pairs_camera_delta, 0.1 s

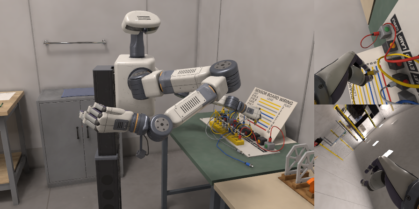R -210 24 815, -80 -40 45, -55 16 -82, 12, tips 15 28 125, 15 66 125, 6 44 74, -10 40 66, -22 39 59. L 613 94 1663, 52 35 78, -77 -19 61, 6, tips 16 -27 125, 17 -52 126, 6 -45 63, -10 -43 56, -22 -42 51. Base. Camera 710, 0 -96 -29

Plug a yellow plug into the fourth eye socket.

R: position x=+0 y=+0 z=+0 grip=+1 thumb thumb_x=+0 thumb_y=+0 thumb_z=+0 index index_x=+0 index_y=+0 index_z=+0 middle middle_x=+0 middle_y=+0 middle_z=+0 ring ring_x=+0 ring_y=+0 ring_z=+0 little little_x=+0 little_y=+0 little_z=+0 | L: position x=+4 y=+17 z=+2 rotation rx=-0.2 ry=+0.2 rz=-0.8 grip=-6 thumb thumb_x=+1 thumb_y=-13 thumb_z=-3 index index_x=+1 index_y=+9 index_z=-3 middle middle_x=+0 middle_y=+0 middle_z=+0 ring ring_x=+0 ring_y=+0 ring_z=+0 little little_x=+1 little_y=+1 little_z=+1 | base forward=+0 left=+0 turn_left=+0.0
